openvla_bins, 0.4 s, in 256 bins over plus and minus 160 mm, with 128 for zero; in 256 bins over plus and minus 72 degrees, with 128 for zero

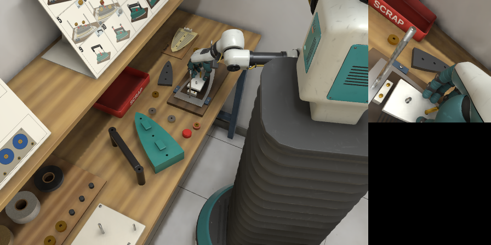R 57 -179 1362, -2 61 80, -89 -38 26, 28, tips 15 24 125, 22 67 126, 4 68 126, -13 60 121, -28 62 109. Base. Camera 1035, 1 -61 -79

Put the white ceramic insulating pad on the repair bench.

128 126 126 128 128 128 36 128 128 128 128 128 128 128 128 128 128 128 128 128 128 128 128 128 128
